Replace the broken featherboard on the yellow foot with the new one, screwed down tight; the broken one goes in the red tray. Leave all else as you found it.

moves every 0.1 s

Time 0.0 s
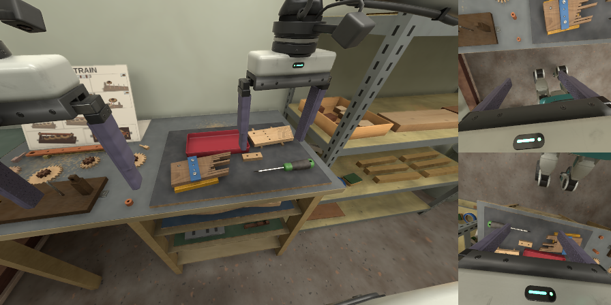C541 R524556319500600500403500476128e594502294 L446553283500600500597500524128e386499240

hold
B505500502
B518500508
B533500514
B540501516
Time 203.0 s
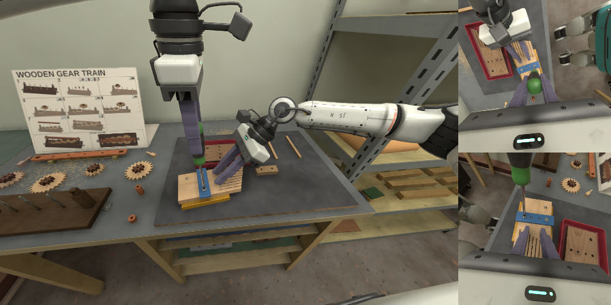C541 R490596325437576485475499597030e600539304 L482556314499600501501501400031e422504273

L501507502499537499500e497510505
L501507501499537499500e497510505
L501507501499538498500e496511504
L501507501499537498500e496511504
L501507502499528499500
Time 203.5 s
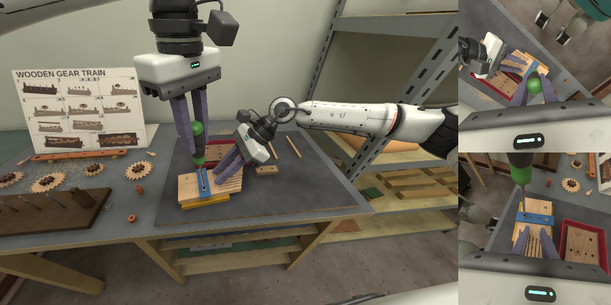C541 R490596325437576485475499597030e600539304 L482556314499600501441500419031e422507275

L501507501499519499500
L501507501499516498500
R500501501500500500500 L500501502500498500500
hold
hold
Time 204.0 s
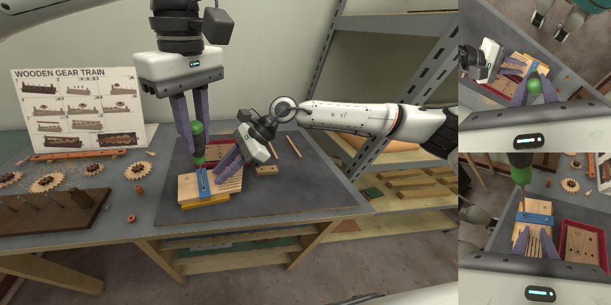C541 R490595325436575484475499597030e600539303 L483555314498600500437499423031e422508275

hold
hold
L498501502500496499500
R500500501500500500520 L497500502500493498500
R500496501 L498497501500495499500
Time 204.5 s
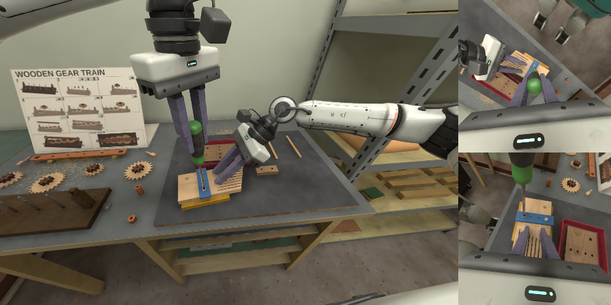C541 R490595325437576484475499597030e600539303 L482555314501600500441500419031e421508275

R499488500500500501500 L500494501
R500476497499500505500 L500495500501503500500
R500468495497500510500 L500498499500508500500e500497498
R500467493495500517500 L500498500500514500500e501492496
R500468491495500522500 L501497500500520500500e501492496
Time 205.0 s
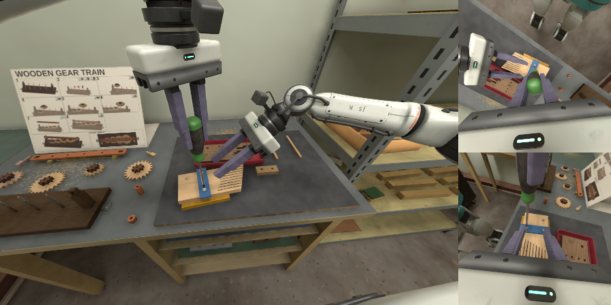C541 R490580323423561481476500597050e606540300 L482553315500600500429500429031e422506274

R501468491495500523500 L500496500500526500500
R501468491494500523500 L500496499500529500500
R501468491493500524500 L500497499500527500500e501495498
R501468491494500523500 L500497499500523500500e500491495
R499471491495500521500 L500497500500516500500
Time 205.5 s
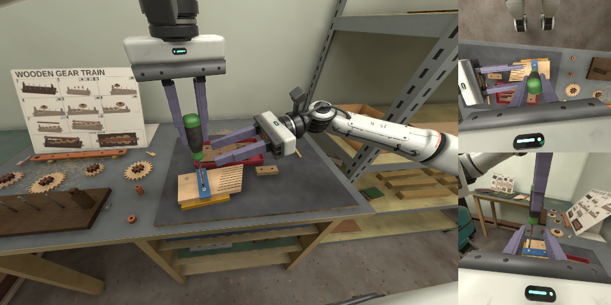C541 R490562318405520477476500597050e615550291 L482551314500600500405500470031e422504273

R493476492495500518500 L500498500500510500500
R483487493497500511500
R476497493
R478500494500500501500
R485501496500500500460e492499508
